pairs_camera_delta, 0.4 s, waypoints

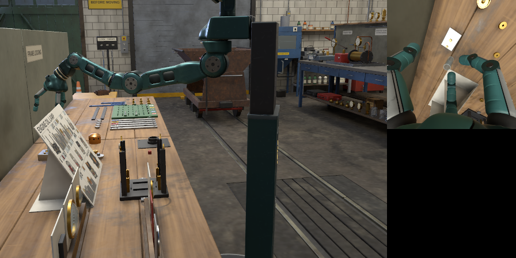R -606 -76 1668, -20 96 21, 98 17 13, 65, tips 0 -71 152, 22 13 152, -22 13 152. Base. Camera 517, -1 -97 -23

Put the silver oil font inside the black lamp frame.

position x=+1 y=+91 z=+22 rotation rx=+0.1 ry=+0.0 rz=+0.1 grip=-1 index index_x=+0 index_y=+0 index_z=+0 middle middle_x=+0 middle_y=+0 middle_z=+0 | base forward=+0 left=+0 turn_left=+0.0
